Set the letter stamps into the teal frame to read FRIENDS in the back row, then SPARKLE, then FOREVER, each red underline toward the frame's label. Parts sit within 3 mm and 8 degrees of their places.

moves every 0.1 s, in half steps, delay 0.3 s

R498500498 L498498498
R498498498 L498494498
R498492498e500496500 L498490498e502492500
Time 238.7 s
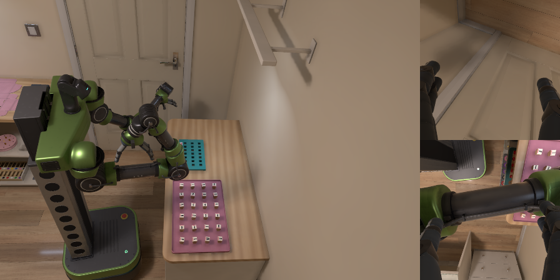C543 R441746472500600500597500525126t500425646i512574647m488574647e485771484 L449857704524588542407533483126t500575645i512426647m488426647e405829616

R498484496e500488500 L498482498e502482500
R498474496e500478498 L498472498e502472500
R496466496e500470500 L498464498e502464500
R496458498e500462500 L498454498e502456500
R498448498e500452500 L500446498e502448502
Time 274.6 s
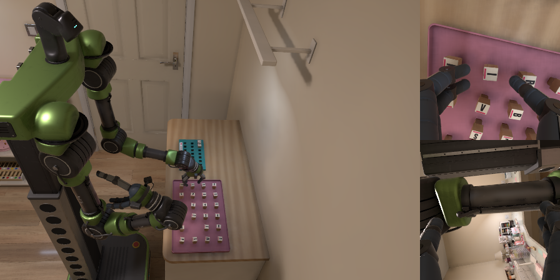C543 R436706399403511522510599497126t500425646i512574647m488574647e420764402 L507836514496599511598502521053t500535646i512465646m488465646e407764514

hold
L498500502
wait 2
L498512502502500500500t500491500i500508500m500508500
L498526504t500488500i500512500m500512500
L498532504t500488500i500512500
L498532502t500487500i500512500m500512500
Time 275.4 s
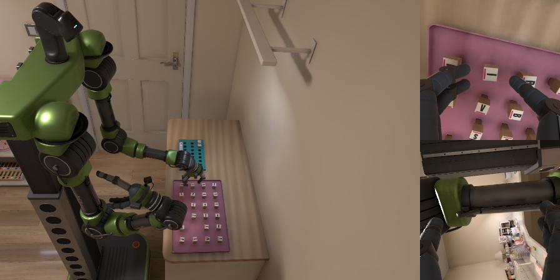C543 R435706399403511522510599497126t500425646i512574647m488574647e420764402 L507836514496599511598502521052t500535646i512466646m488466646e408764514

L498522502t500494500i500511500m500511500
L498514500t500494500i500505500m500504500
L498506500t500496500i500505500m500505500
Lt500496498i500501499m500501499
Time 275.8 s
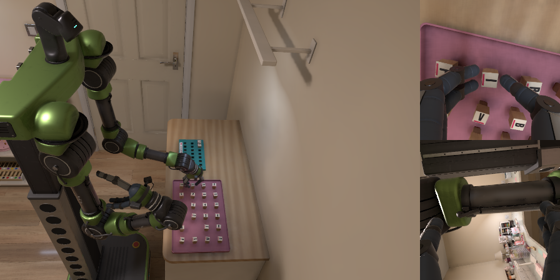C543 R435706399403511522510599497126t500425646i512574647m488574647e420764402 L507841515496599512598502521024t500520646i512479646m488479646e409764514

Lt500492497i500505498m500506498
Lt500488495i500508497m500509497
L498496500i500508497m500511496
L498488500t500490496i500506498m500512496
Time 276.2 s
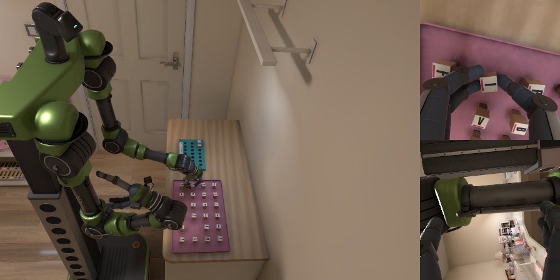C543 R435706399403511522510599497126t500425646i512574647m488574647e420764402 L507842515496599512598502521017t500517645i512484646m488482647e409764514

L498466502500500498500t500490496i500503499m500514495
L500446504502500496500i500501500
L505432518505494486500
L512432531511488473500
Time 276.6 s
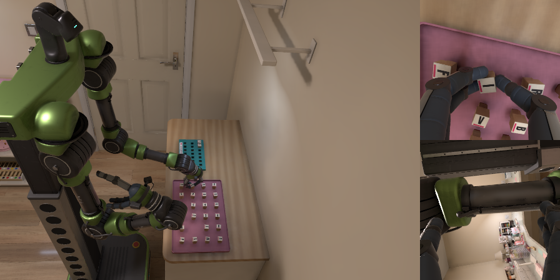C543 R436706399403511522510599497126t500425646i512574647m488574647e420764402 L507842515496599512598502521011t500514644i512489644m488482647e409764514

L519448545516484463500
L523468555518484459500
L528484563520488457500
L530494570520492455500
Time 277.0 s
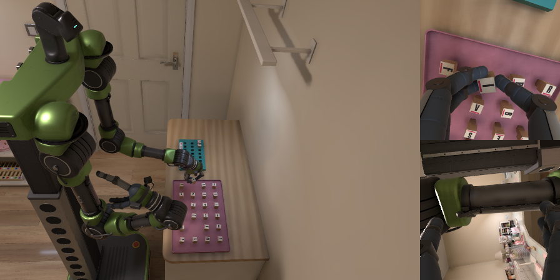C543 R435706399403511522510599497126t500425646i512574647m488574647e420764402 L508832518504599515597492524011t500514644i512489645m488482647e405764514

L532498578521498455500
L535498584522504457500
L535496584518510461500
L533494582514514465500
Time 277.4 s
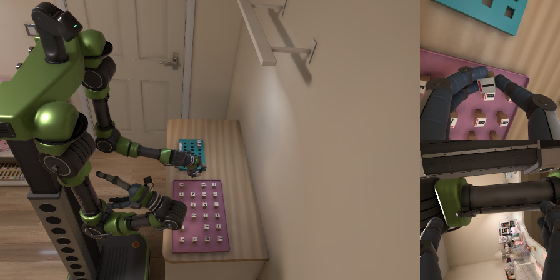C543 R435706399403511522510599497126t500425646i512574647m488574647e420764402 L514829529526593526590467529011t500514644i512489645m488482647e400764515

L527494581511518475500i500501500m500515494
L523492581507522482500
L519494589504526494500
L516498603500532502500
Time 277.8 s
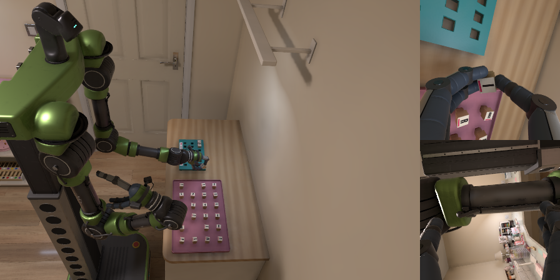C543 R435706399403511522510599497126t500425646i512574647m488574647e420764402 L520828542546582533581446521011t500514644i512489645m488482647e398764514

L510502606499532512500
L502504598497528520500
L491508587496522530500
L483506583494516538500
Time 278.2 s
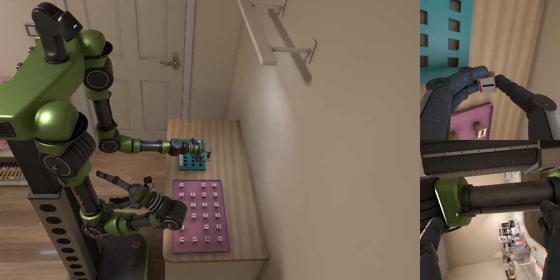C543 R435706399403511522510599497126t500425646i512574647m488574647e420764402 L524827557554580527581442507011t500514644i512489645m488482646e401764514

L476504579494510544500
L474500576493502548500
L472500570495496548500
L472500564495490550500
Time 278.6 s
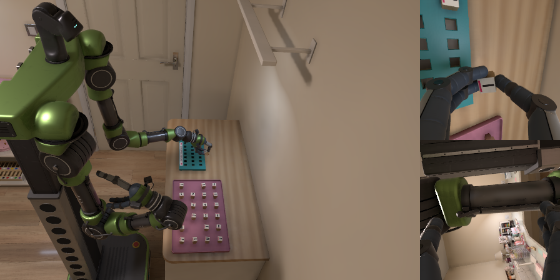C543 R435706399403511522510599497126t500425646i512574647m488574647e420764402 L523828571544588518590456497011t500514644i512489645m488482646e410764519

L473510558495486548500
L475520551493484548500
L480534539494486540500t500491497i500500501m500516494
L485544525496490528500
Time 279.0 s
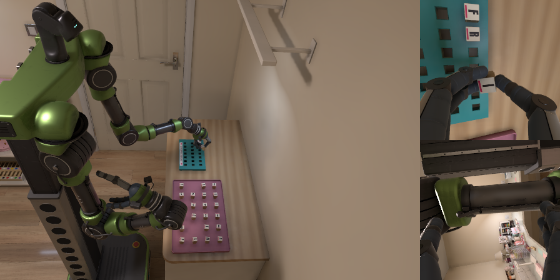C543 R435706399403511522510599497126t500425646i512574647m488574647e420764402 L519829582519597515598481500011t500514644i512489645m488482646e419762526

L491540513
hold
hold
hold
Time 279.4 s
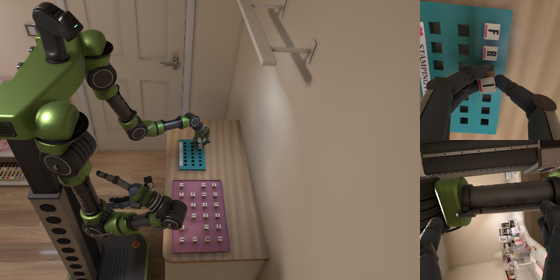C543 R436706399403511522510599497126t500425646i512574647m488574647e420764402 L515835588497599512600502508011t500514644i512488646m488482646e429758533

hold
hold
hold
Lt500492497i500497500m500516493
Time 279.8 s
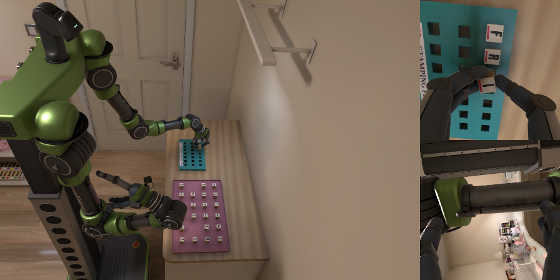C543 R435706399403511522510599497126t500425646i512574647m488574647e420764402 L515837589496599512600503508011t500514644i512488646m488482646e431758534

Li500496499
hold
Li500496499
Li500496499
Li500495499
Li500494500
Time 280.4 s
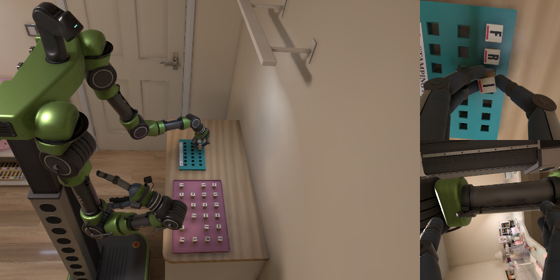C543 R435706399403511522510599497126t500425646i512574647m488574647e420764402 L515837589496599512600503508013t500514644i512486645m488482646e431758534

hold
hold
hold
hold
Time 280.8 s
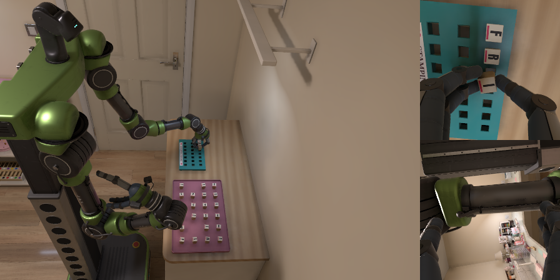C543 R435706399403511522510599497126t500425646i512574647m488574647e420764402 L515837589496599512600503508015t500514644i512481644m488482646e431758534

hold
L498498498
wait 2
L500498498500508502500
L500498500498522502500
L502498502496534504500
L502498504494542504500
L504500504494538502500
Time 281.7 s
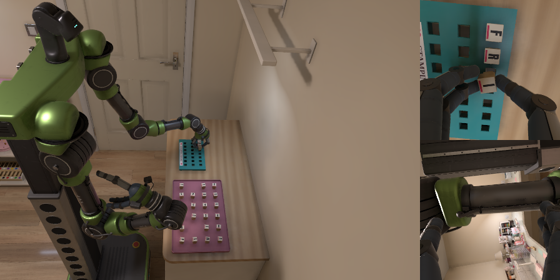C543 R435706399403511522510599497126t500425646i512574647m488574647e420764402 L515837588495599512600504507017t500514644i512478645m488482646e431758534

L502502502
L500508500498512500500
L498510500
L498512500
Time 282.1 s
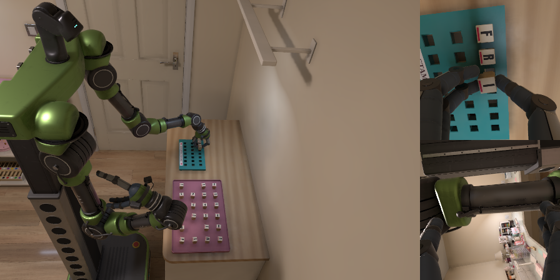C543 R435706399403511522510599497126t500425646i512574647m488574647e420764402 L516838589496599511599506487017t500514644i512478645m488482646e433756537

L498512500
L498514498
L498514498
L498514498
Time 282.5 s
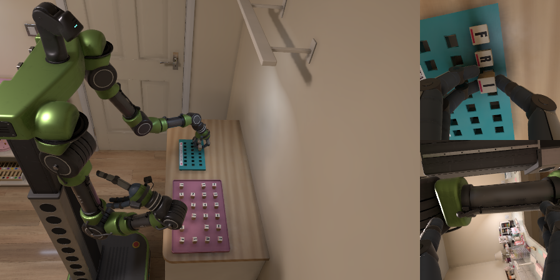C543 R435706399403511522510599497126t500425646i512574647m488574647e420764402 L516839589496599510598506482017t500514644i512478645m488482646e434755538

L498498498i500491502
Li500491502
Li500490502
Li500496500
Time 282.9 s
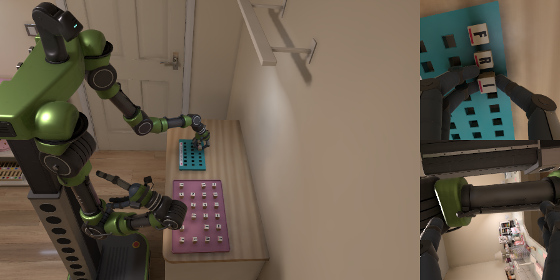C543 R435706399403511522510599497126t500425646i512574647m488574647e420764402 L516841589496599510598506482017t500514644i512477644m488482646e435755539

Li500501500
hold
hold
L498502500
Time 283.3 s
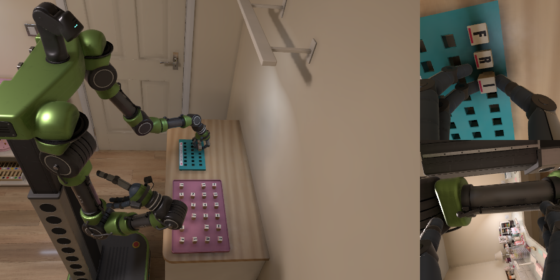C543 R436706399403511522510599497126t500425646i512574647m488574647e420764402 L516841589496599510598506482022t500514644i512468646m488483646e435755539

L498506500
L498510500
L498510498
L498508498
hold
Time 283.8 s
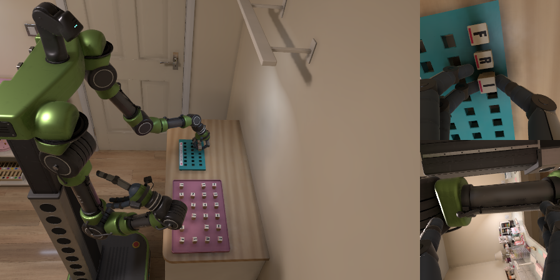C543 R435706399403511522510599497126t500425646i512574647m488574647e420764402 L516842589496599510598506482021t500514644i512470646m488483646e435755539

hold
hold
Lt500494498m500512496
L498496500t500498499m500504499
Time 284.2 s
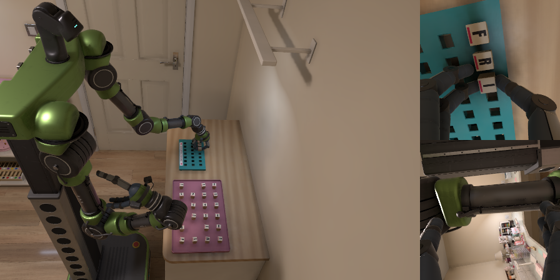C543 R435706399403511522510599497126t500425646i512574647m488574647e420764402 L516843589496599510598506482021t500514644i512470646m488483646e436754539

L498492498t500501500i500499500m500499500
L498486498t500502500i500497500m500498500
L498466494t500503500i500496500m500497500
L499448486500504500500t500504500i500495500m500496500
L507438452502516500500t500517500i500488500m500487500
L515440413500528500500t500517500i500490500m500487500
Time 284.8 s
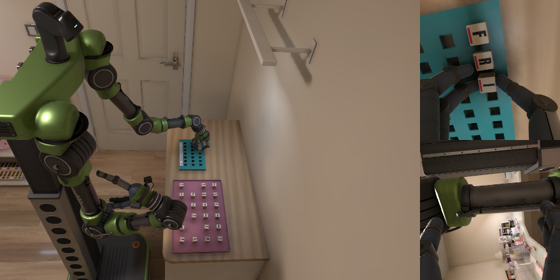C543 R435706399403511522510599497126t500425646i512574647m488574647e420764402 L516842589496599510598506482024t500516645i512469646m488480646e435755539

L521458379498538500500t500514500i500495500
L524476362498542502500i500502500
L524490356496546504500i500505500
L522498353496546504500i500506500m500499500
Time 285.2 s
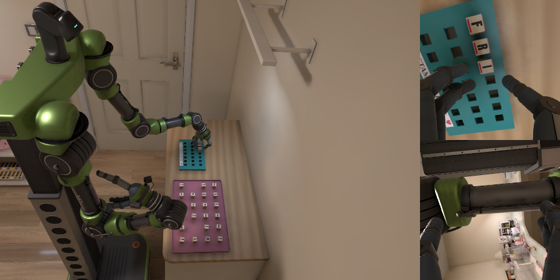C543 R435706399403511522510599497126t500425646i512574647m488574647e420764402 L517834583497599511597506476046t500529645i512460646m488471647e432757535

L522498355494546504500i500505500
L518500353494546504500
L516498353494546504500
L514498351494548502500
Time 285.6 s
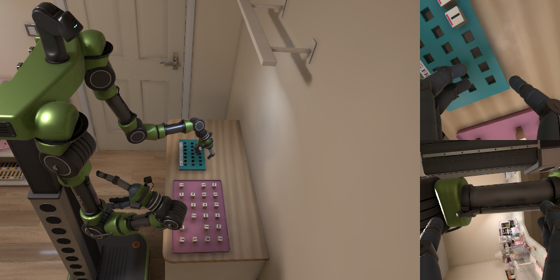C543 R435706399403511522510599497126t500425646i512574647m488574647e420764402 L521831561498599510588507453054t500535645i512462646m488466646e430759527

L512498351494548502500
L510498351496546502500
L508498353496546500500
L506498351494546500500
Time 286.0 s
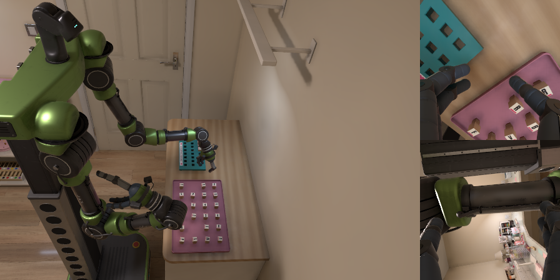C543 R435706399403511522510599497126t500425646i512574647m488574647e420764402 L525831537498600509573508432052t500535645i512465646m488466646e431759522

L504500352494546500500
L502500352494546502500
L502498352494548502500
L498498352494548502500
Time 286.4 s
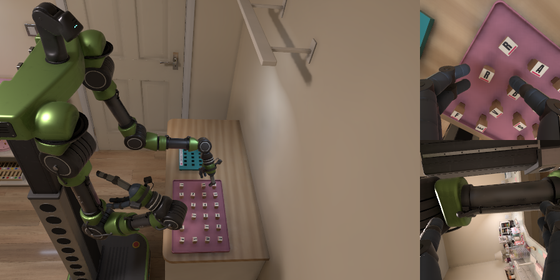C543 R435706399403511522510599497126t500425646i512574647m488574647e420764402 L526831513499600507552507415052t500535645i512465646m488466646e433759517

L496502352494548500500
L494510358494544500500
L494520386494536500500
L493528418496526500500
